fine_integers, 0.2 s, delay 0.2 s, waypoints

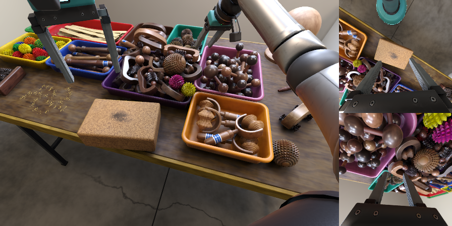R 593 -364 175, 49 5 -87, 10 99 12, 43. L 401 11 287, 0 0 -100, 0 100 0, 80. Camera 82 -28 492, 60 -23 -77, -36 -93 0
59297,-36407,17465,1778,26204,1204,4300,40092,1066,28655,-13,31408,-4,8000

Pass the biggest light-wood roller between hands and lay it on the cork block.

61561,-36254,15132,1879,26429,1020,4300,40084,1067,28658,-15,31420,-7,8000
